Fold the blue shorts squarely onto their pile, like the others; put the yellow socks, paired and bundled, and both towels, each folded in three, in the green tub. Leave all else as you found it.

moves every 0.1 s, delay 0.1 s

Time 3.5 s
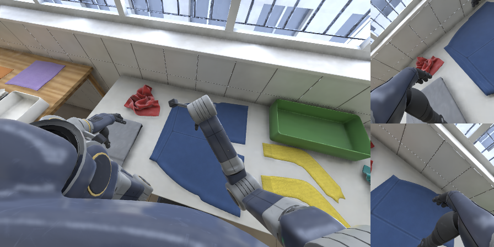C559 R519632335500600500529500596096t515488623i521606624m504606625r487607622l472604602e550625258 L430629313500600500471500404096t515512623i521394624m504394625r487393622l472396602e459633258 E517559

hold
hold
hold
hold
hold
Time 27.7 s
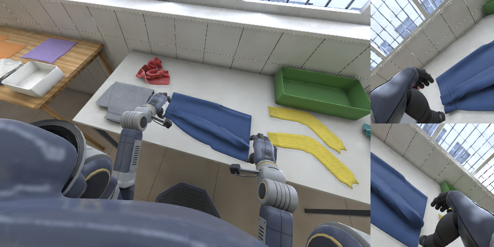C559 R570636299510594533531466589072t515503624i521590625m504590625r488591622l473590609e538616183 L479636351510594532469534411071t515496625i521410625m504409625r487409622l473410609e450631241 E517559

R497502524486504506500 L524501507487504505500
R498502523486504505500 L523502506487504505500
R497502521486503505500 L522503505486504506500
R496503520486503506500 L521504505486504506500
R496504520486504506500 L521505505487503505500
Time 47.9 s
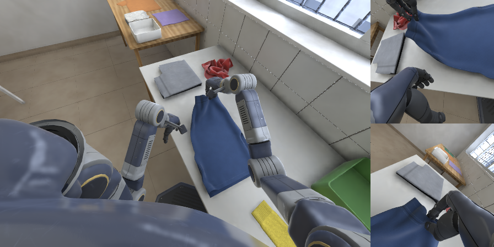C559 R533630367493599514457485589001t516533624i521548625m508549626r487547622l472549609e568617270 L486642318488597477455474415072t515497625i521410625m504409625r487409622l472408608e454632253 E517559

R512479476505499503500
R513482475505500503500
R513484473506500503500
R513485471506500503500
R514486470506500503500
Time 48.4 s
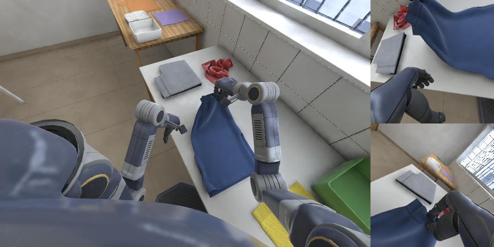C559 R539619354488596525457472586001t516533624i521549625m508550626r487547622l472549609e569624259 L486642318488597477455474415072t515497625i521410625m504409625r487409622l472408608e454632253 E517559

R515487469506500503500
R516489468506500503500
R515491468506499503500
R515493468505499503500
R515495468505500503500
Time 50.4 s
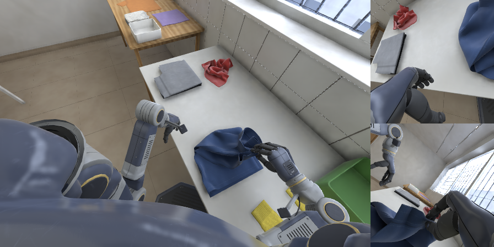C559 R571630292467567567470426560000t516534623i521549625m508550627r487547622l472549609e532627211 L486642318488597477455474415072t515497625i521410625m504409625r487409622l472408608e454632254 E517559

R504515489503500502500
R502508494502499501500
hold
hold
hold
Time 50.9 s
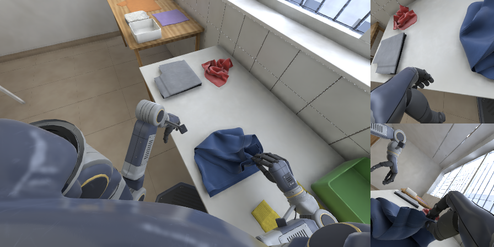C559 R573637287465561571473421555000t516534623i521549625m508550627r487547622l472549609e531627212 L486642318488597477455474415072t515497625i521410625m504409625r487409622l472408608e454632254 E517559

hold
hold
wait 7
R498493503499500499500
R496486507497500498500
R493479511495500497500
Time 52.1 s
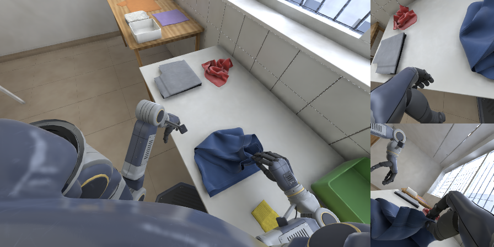C559 R572635289465563570472422556000t516534623i521549625m508550627r487547622l472549609e531627212 L486642318488597477455474415072t515497625i521410625m504409625r487409622l472408608e454632254 E517559

R491473514494501497500
R491472516494501497500
R490474518494500497500
R489476519494500497500
R489477520494500496500
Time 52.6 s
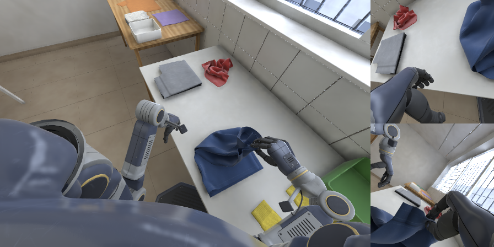C559 R568622297469573561468431565000t516534623i521549625m508550627r487547622l472549609e534628212 L486642318488597477455474415072t515497625i521410625m504409625r487409622l472408608e454632254 E517559

R489478521494500496500
R488479522493500496500
R487479524493500496500
R486480525493500496500
R486482526493501497500
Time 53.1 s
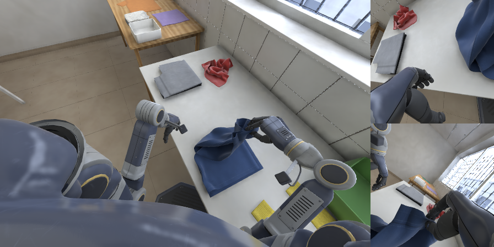C559 R561611310475582551463443574000t516534623i521549625m508550627r487547622l472549609e548632219 L486642318488597477455474415072t515497625i521410625m504409625r487409622l472408608e454632254 E517559

R486483527493501497500
R486486527493500496500
R486490527493500496500
R486494526493500496500
R486498526493500496500
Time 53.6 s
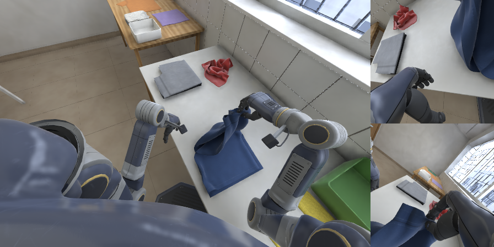C559 R554605325481591538460457581000t516534623i521549625m508550627r487547622l472549609e565631239 L486642318488597477455474415072t515497625i521410625m504409625r487409622l472408608e454632253 E517559

R485502526494500497500e513490527
R485505526495500497500
R486508527495500497500
R485510528494500497500
R486513527494500497500
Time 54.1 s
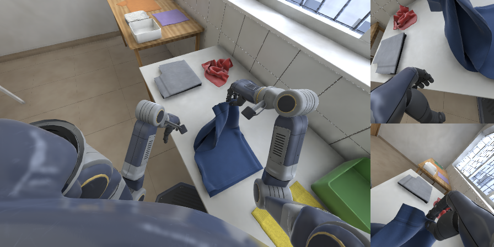C559 R546608340487596526457470585000t515534623i521549625m508550627r487547622l472549609e571625254 L486642318488597477455474415072t515497625i521410625m504409625r487409622l472408608e454632253 E517559

R486514526495500497500
R486515526495500497500
R487516525495501497500
R487516524495501497500
R488516522495500497500
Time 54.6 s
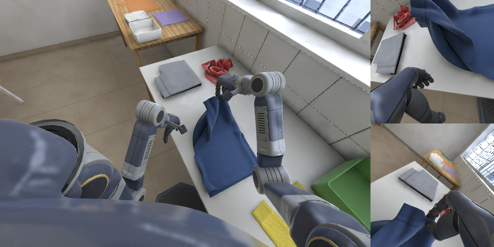C559 R539617354492599515456483588000t515534623i521549625m508550627r487547622l472549609e571620266 L486642318488597477455474415072t515497625i521410625m504409625r487409622l472408608e454632253 E517559

R489517521495500497500
R490519520495500497500
R490521519495500497500
R490523518495500497500
R490525517495500498500
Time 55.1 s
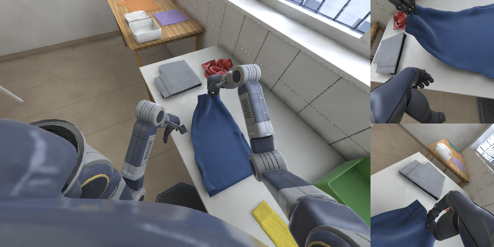C559 R534628366498600504456496590000t515534623i521549625m508550627r487547622l472549609e568613275 L486642318488597477455474415072t515497625i521410625m504409625r487409622l472408608e454632253 E517559

R491524516496500498500
R493519513497500498500
R496513508498500498500
R498506503
hold
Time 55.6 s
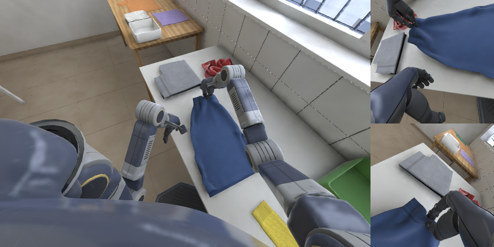C559 R530639373502600497455504589000t515534623i521549625m508550627r487547622l472549609e564608281 L486642318488597477455474415072t515497625i521410625m504409625r487409622l472408608e454632253 E517559

hold
hold
hold
R499504501499500500500
R498509504
R496513507498500499500
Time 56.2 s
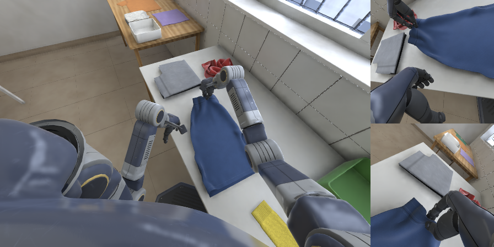C559 R530640373502600496456504589000t515534623i521549625m508550627r487547622l472549609e564608281 L486642318488597477455474415072t515497625i521410625m504409625r487409622l472408608e454632253 E517559

R496517508498500498500
R496519508498500499500
R496519506498500499500
R497520505
R497520504499500499500
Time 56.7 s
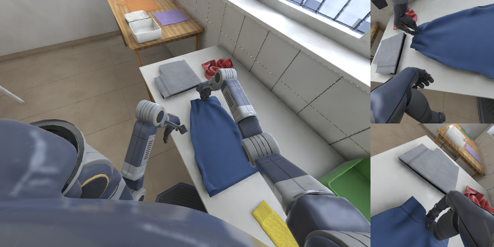C559 R528650378504600492456509589000t515534623i521549625m508550627r487547622l472549609e560604285 L486642318488597477455474415072t515497625i521410625m504409625r487409622l472408608e454632253 E517559

R498516502
R499510501
R500505500
hold
hold
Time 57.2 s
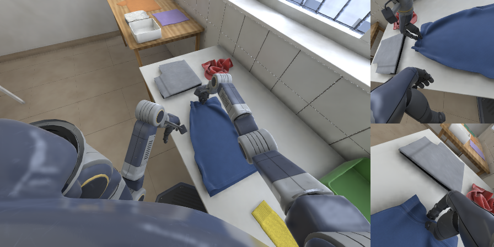C559 R527657379505599491456510589000t515534623i521549625m508550627r487547622l472549609e558602287 L486642318488597477455474415072t515497625i521410625m504409625r487409622l472408608e454632253 E517559

R500499499t503530488
R500498499t502520493i499492496m496497496r499507501l498507501
Rt500499500i500514502m497512500r499521502l498517502
R500498499t500483501i500526500m498526500r500527501l499524501
R500498499t500478501i499524500m499521500r500519500l502522499
R500497499i499516499m499513499r501507498
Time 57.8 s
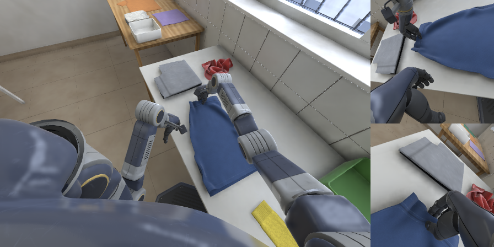C559 R527657379505599491456510589016t515532624i522561626m505562626r486566624l470566611e558602287 L486642318488597477455474415072t515497625i521410625m504409625r487409622l472408608e454632253 E517559

R501497499t500494500m499506499r501506498l502507498
hold
R500498499r500504500
R500497499
R501492498501501500500
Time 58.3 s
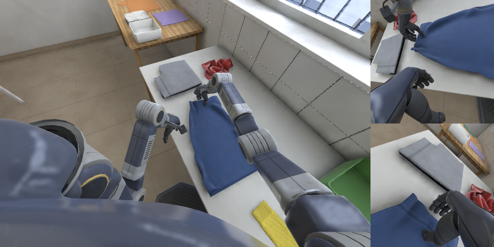C559 R527656380505599491456510589047t515516624i521577626m504578626r488578621l473580609e558602287 L486642318488597477455474415072t515497625i521410625m504409625r487409622l472408608e454632253 E517559

R503487498502503501500
R506483497502506501500
R508480496503509501500
R509480495503512501500
R510482494502514501500
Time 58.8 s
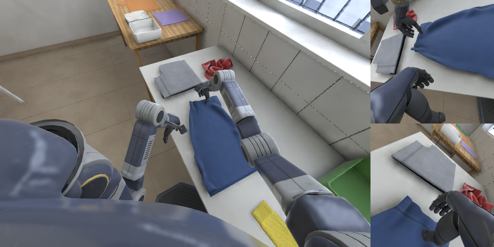C559 R529649379503600494463506593047t515516625i521577626m504578626r487578622l473580609e560605284 L486642318488597477455474415072t515497625i521410625m504409625r487409622l472408608e454632253 E517559

R511484493502515500500
R513486492502515500500
R515488490502514500500
R515491489502514501500
R513494491501511501500
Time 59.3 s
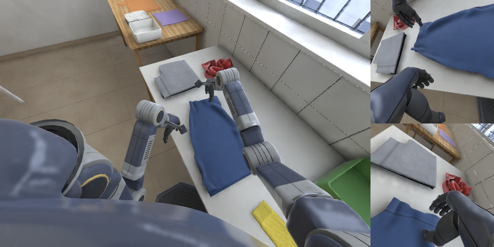C559 R535641375501600498490502600047t515516625i521577626m504578626r487578622l473580609e563610279 L486642318488597477455474415072t515497625i521410625m504409625r487409622l472408608e454632253 E517559

R510496494501507500500
R505498496500504499500
hold
R499499499500500500500
hold
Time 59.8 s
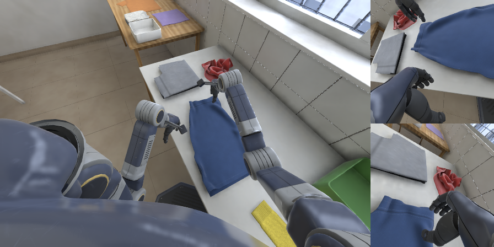C559 R540639373500600500503500600047t515516625i521577626m504578626r487578622l473580609e564613276 L486642318488597477455474415072t515497625i521410625m504409625r487409622l472408608e454632253 E517559

Rt500498500i500503500m500502500r500502500l500503500 L501499500t500497500i500505500m500504500r500504500l500504501
R501500501500498500500 L504498508501501499500t500490500i500506500m500510500r500511500l500505501
R502500503499496500500m500502500r500502500 L507497518502503499500i500506500m500505500r500510500l500504500
R503500505499494500500 L512496530504505498500t500497500i500506500m500505500r500505500
R504500507499492500500 L516496539505506497500t500497500m500503500r500501500
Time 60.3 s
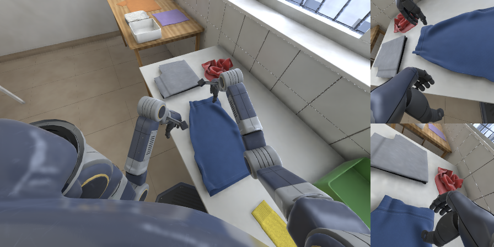C559 R540639374500600499499501600051t515514625i521580626m504580626r487580622l473583609e564612277 L488641324488597480451476416057t515489625i521416625m504417625r488418622l473417611e456633257 E517559

R505500508498491500500 L517497541505506497500t500494499i500504500l499500498
R505500509498491500500 L518497540505506496500t500498500i500501500l499495498
R504501509499491500500 L519498538506506496500t500494500i500504500m500503500l499500498
R504501509499491500500 L519498538506506496500t500502500i500499500m500501500
R504501510499491500500 L519499537506506496500i500499500m500499500
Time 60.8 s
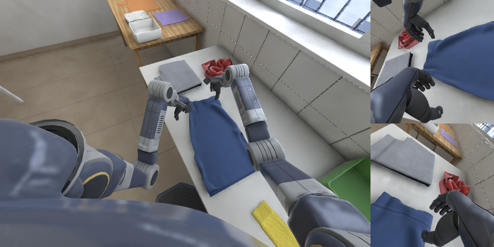C559 R542640379501600496482504598051t515514625i521580626m504580626r487581622l473583609e565607282 L498641346493599489441487421047t515484624i521422625m504421625r488419622l472416609e464631272 E517559

R504503511499490499500 L519501536507506496500m500499500
R503510512497487499500 L520508535507505495500
R503516513497486499500 L520513533507505494500
R503515510498489499500 L516513525506504495500
R501511506499492499500 L510510516505502496500
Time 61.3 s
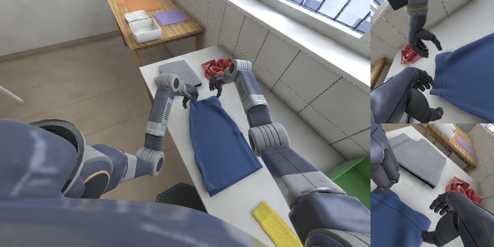C559 R544646386504600491461510591051t515514625i521580626m504580626r487581622l473583609e564597289 L509644366501600500432501427052t515487624i521420625m504420625r488419622l472417609e469627282 E517559

R501505502 L505505507
R500501499500499500500
hold
L500500499
hold
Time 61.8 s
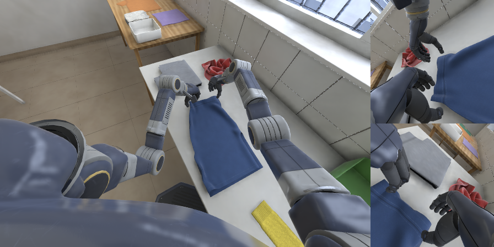C559 R545648387505599490456511589051t515514625i521580626m504580626r487581622l473583609e562591293 L512646370504600504431505428052t515487624i521420625m504420625r488419622l472417609e469627283 E517559

hold
R500499497
hold
hold
R500498498
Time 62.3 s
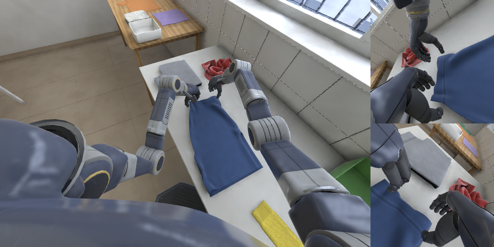C559 R545648387505599490456511589051t515514625i521580626m504580626r487581622l473583609e563592292 L511647370504600504431505428052t515487624i521420625m504420625r488419622l472417609e469627283 E517559

hold
hold
R501501498 L501502500501502500500
R501503498 L502504500501504499500
R501506499 L502508501502506498500
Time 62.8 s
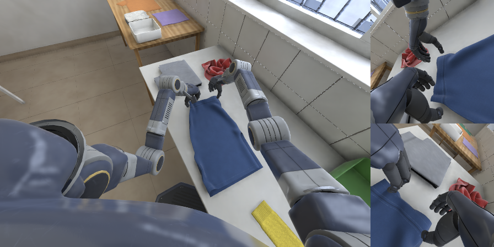C559 R545648387505599490456511589051t515514625i521580626m504580626r487581622l473583609e563592292 L512647370504600504430506429052t515487624i521420625m504420625r488419622l472417609e469627283 E517559

R500508499 L503510502503508497500
R500509498 L503511502503508497500
R501509498 L502511502502508497500
R501510498 L502512501502506497500
R500510498 L502511500
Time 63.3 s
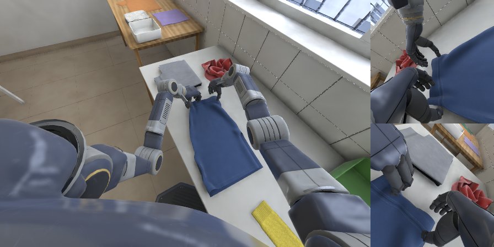C559 R545654387505599490456511589051t515514625i521580626m504580626r487581622l473583609e562591293 L513653372510599507421512440052t515487624i521420625m504420625r488419622l472417609e467627283 E517559

R500511497 L502512500
R500510497 L502511500
R500508497 L502509499500501500500
R500506497 L501506499
Rt500499500 L500504499
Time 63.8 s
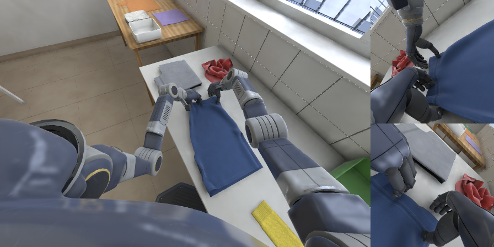C559 R545659387504599491456510589051t515514625i521580625m504580625r487581622l473583609e560590294 L515659372511599508420514442052t515487624i521420625m504420625r488419622l472417609e467627282 E517559

hold
Ri501501500
R501503497m500501500
Rt500504500i501496500m500496500r500496500l500494500 Lt500495500i500504500m500504500r500504500l500506500
Rt500505500i500495500m500495500r500495500 Lt500494500i500505500m500505500r500505500
R500503497498500499500t500505500m500495500r500495500l500494500 L500504499501500499500i500505500m500505500r500505500l500506500
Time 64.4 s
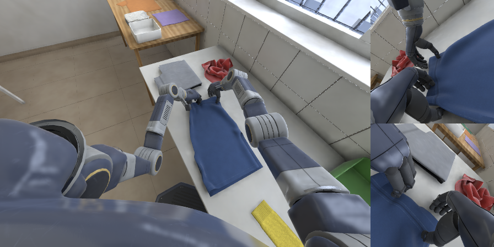C559 R545659388504600491456510589049t515515625i521578625m504578625r487579622l473580609e560590294 L515659373511599508420514442050t515487624i521422625m504422625r488421622l472420609e467627283 E517559

R501503496t500505500i500495500m500495500r500495500l500494500 L500504499501500498500i500504500m500505500r500505500l500506500
R501503495498500499500t500505500i500495500m500495500r500495500l500494500 L499504498501500498500t500495500i500504500m500505500r500505500l500506500
Ri500495500m500495500r500495500l500495500 L499504498502500498500i500504500m500505500r500505500l500506500
Rt500505500i500495500m500495500r500495500l500495500 L500504499502500498500t500496500i500504500m500505500r500505500l501505500
Rt500505500i500495500m500495500r500495500l500495500 L500505499502500497500t500495500i500504500m500505500r500506500l501505500
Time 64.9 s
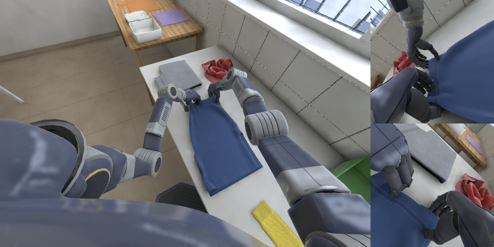C559 R545659387505599490456511589036t515520625i521572625m504570625r487571622l473571609e559587295 L515659373514599510420517442039t515483624i521428625m504430625r488429622l472430609e467628282 E517559

Rt500506500i500495500m500495500r500495500l500495500 L500505499502500497500i500504500m500505500r500506500l500505500
Rt500506500i500495500m500495500r500495500l500496500 L500505498502500497500t500495500i500504500m500505500r500506500l500504500
Rt500507499i500495500m500495500r500495500l500496500 L500505498503500496500t500495500i500504500m500505500r500506500l500504500
R501503497t500507499i500495500m500495500r500494500l500496500 L500505498503500496500i500504500m500506500r500506500l500505500
Rt500507499i500495500m500495500r500494500l500496500 L500506499503500496500t500496500i500505500m500506499r500506500
